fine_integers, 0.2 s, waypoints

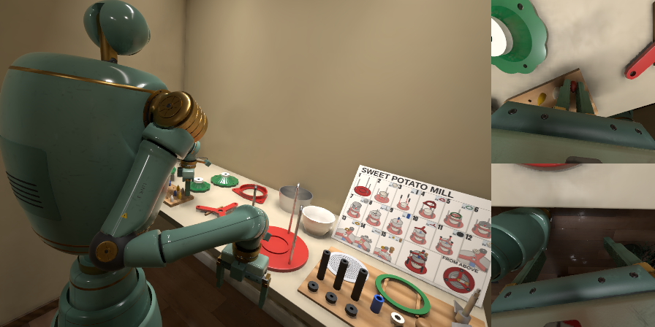R 60 -450 -1, 0 0 -100, 0 -100 0, 110. L 382 -27 32, 0 -1 -100, -78 -62 1, 12. Base. Camera -387 -610 508, 87 37 -32, 42 -90 11
6031,-44981,-61,-31409,-5,12,11000,38217,-2691,3214,28227,-13626,7,1225,0,0,0

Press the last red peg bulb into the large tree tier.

6032,-44973,-50,-31411,-5,8,11000,38495,-2331,5818,28364,-13395,73,0,1,-8,0
